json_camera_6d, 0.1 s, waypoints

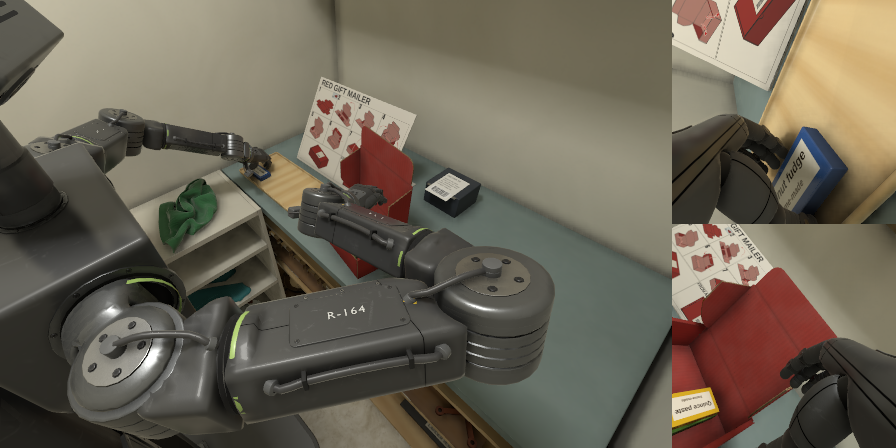R 58 -18 711, 29 48 83, 42 -84 34, 66, tips 13 0 104, 18 79 105, 3 78 106, -11 79 102, -23 80 90. L -278 -195 1209, -24 43 87, -73 51 -45, 53, tips 13 -7 105, 17 -74 105, 3 -71 105, -10 -73 102, -23 -71 92. Base. Camera 1488, -6 -71 -70
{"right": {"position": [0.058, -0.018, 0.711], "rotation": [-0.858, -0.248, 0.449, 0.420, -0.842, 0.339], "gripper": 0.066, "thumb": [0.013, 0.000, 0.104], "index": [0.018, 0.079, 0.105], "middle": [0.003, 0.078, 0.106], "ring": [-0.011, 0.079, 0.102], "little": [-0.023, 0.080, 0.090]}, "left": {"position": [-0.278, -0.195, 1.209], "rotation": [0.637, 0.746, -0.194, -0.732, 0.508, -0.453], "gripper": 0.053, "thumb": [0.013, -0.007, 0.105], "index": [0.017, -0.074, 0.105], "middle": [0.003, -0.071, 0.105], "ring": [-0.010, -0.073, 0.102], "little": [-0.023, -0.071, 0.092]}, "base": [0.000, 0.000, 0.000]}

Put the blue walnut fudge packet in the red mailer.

{"right": {"position": [0.058, -0.019, 0.711], "rotation": [-0.859, -0.249, 0.449, 0.420, -0.842, 0.338], "gripper": 0.067, "thumb": [0.013, 0.001, 0.104], "index": [0.018, 0.079, 0.105], "middle": [0.003, 0.079, 0.105], "ring": [-0.011, 0.078, 0.102], "little": [-0.023, 0.080, 0.090]}, "left": {"position": [-0.278, -0.194, 1.210], "rotation": [0.630, 0.752, -0.195, -0.739, 0.503, -0.449], "gripper": 0.043, "thumb": [0.013, -0.012, 0.105], "index": [0.017, -0.067, 0.105], "middle": [0.003, -0.065, 0.105], "ring": [-0.010, -0.067, 0.102], "little": [-0.024, -0.066, 0.092]}, "base": [0.000, 0.000, 0.000]}
